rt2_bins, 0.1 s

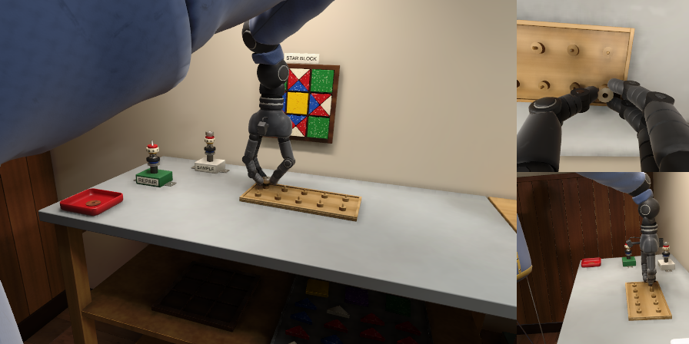R 786 67 41, -1 0 -100, -33 94 1, 12, tips 0 -18 176, 15 16 178, -15 17 178. Camera 105 -457 331, 74 60 -31, 64 -77 3

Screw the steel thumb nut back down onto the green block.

0 128 128 134 128 127 135 255 128 129 128 128 128 128 128 128 128
